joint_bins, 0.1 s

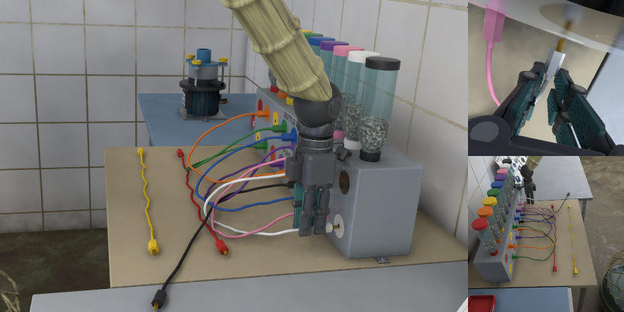R joints 105 43 27 81 -64 -41 24, 796 -484 56, 3 -1 -100, -6 -100 0, 17. Torso joints 807. Base. Camera 327 -1335 503, 32 89 -32, 94 -32 5

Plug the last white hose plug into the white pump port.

127 128 129 127 129 127 127 18 128 128 128 128
